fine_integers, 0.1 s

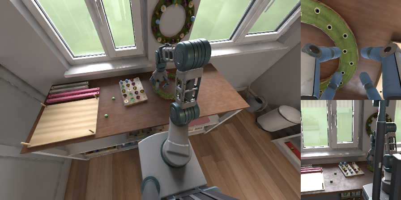R 549 -39 880, 0 -1 -100, 49 87 -1, 61, tips 0 -40 158, 40 0 158, 0 40 158, -40 0 158. Base. Camera 10 148 1489, 56 -12 -82, -21 -98 0
54886,-3881,88009,8022,30349,-97,6116,0,-3997,15767,4021,0,15752,0,4019,15763,-4031,0,15761,0,0,0

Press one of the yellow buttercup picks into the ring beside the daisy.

55662,1145,87975,8753,30155,28,6125,0,-3982,15766,3994,0,15760,0,4052,15768,-4068,0,15757,1,0,-2
